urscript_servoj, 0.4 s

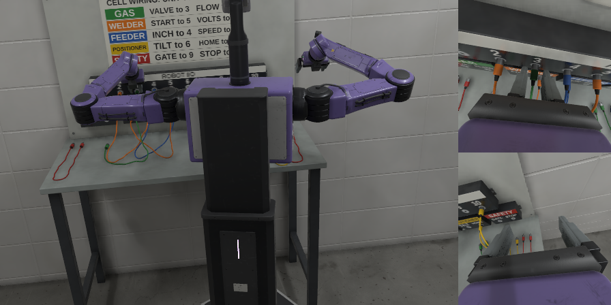R joints 99 72 102 125 45 76 25, 556 -224 1108, 79 18 -59, 23 -97 0, 94. L joints 105 100 89 113 51 76 8, 514 522 1040, 67 16 -72, 23 -97 0, 30. Torso joints 701. Base. Camera -1446 -211 1628, 90 16 -41, 15 -99 -6
servoj([1.7202, 1.2520, 1.7771, 2.1861, 0.7933, 1.3285, 0.4399]) # right
rq_move(0) # right
servoj([1.8247, 1.7428, 1.5590, 1.9757, 0.8969, 1.3294, 0.1388]) # left
rq_move(173) # left
set_torso([0.701])
set_base([0.000, 0.000, 0.0000])

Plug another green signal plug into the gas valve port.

servoj([1.7222, 1.2512, 1.7780, 2.1853, 0.7944, 1.3309, 0.4383]) # right
servoj([1.7904, 1.9053, 1.6896, 2.1392, 0.9317, 1.4246, 0.0842]) # left
set_torso([0.700])
set_base([0.000, 0.000, 0.0002])
